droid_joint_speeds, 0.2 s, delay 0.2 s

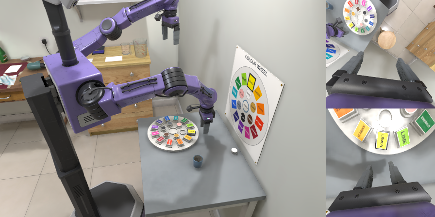R joints 111 29 28 75 114 58 -149, 583 -304 64, 1 0 -100, 45 90 0, 46. L joints 123 -12 61 19 9 -142 86, 587 21 468, 0 0 -100, 0 100 0, 94. Torso joints 838. Base. Camera -88 -954 864, 43 69 -59, 84 -55 -3

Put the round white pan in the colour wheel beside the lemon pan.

[-0.12, 0.15, -0.12, -0.45, 0.09, -0.12, 0.04, 0.51, -0.05, -0.09, 0.01, -0.18, 0.06, -0.13, 0.04, 0.00, -0.004, 0.000, 0.000, 0.00]
